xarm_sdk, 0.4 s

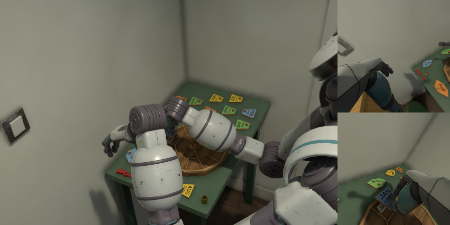R 755 -222 81, 10 0 -99, 41 -91 4, 0, tips 21 44 153, 24 73 154, 9 55 79. L 673 189 315, 0 0 -100, -100 0 0, 119, tips 21 14 152, 30 -130 154, 6 -130 154. Base. Camera 45 870 1205, 43 -66 -62, -86 -50 -8
right.set_servo_cartesian([755.0, -221.6, 81.3, 177.6, -5.3, 24.5])
right.set_gripper_position(0)
right.move_thumb(21.5, 44.4, 152.7)
right.move_index(24.1, 72.6, 154.3)
right.move_middle(8.6, 55.2, 78.9)
left.set_servo_cartesian([673.0, 188.8, 315.2, 180.0, 0.0, -90.0])
left.set_gripper_position(850)
left.move_thumb(21.4, 13.5, 151.9)
left.move_index(29.9, -129.6, 153.6)
left.move_middle(5.8, -130.1, 154.5)
base.move(0.0, 0.0, 0.0)

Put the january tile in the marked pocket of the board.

right.set_servo_cartesian([751.6, -207.3, 75.9, 178.2, -5.2, 24.7])
right.set_gripper_position(2)
right.move_thumb(23.0, 56.9, 148.9)
right.move_index(26.0, 61.3, 150.8)
right.move_middle(8.6, 55.2, 78.7)
left.set_servo_cartesian([673.6, 188.2, 314.8, 180.0, 0.0, -90.0])
base.move(0.0, 0.1, 0.0)
